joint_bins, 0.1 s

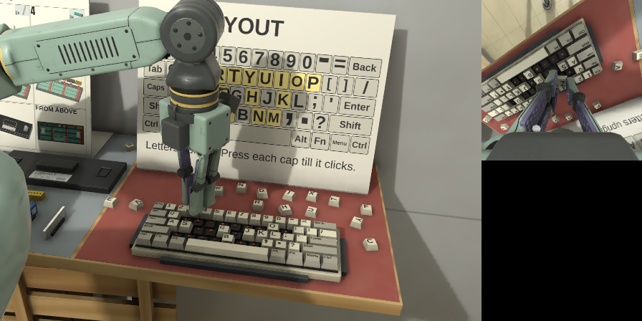R joints -16 119 65 106 55 103 -58, 500 -291 69, 1 0 -100, 67 74 1, 13. Torso joints 618. Camera -89 -306 474, 86 -7 -50, -6 -100 4

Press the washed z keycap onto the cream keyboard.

123 127 124 136 125 126 96 0 129
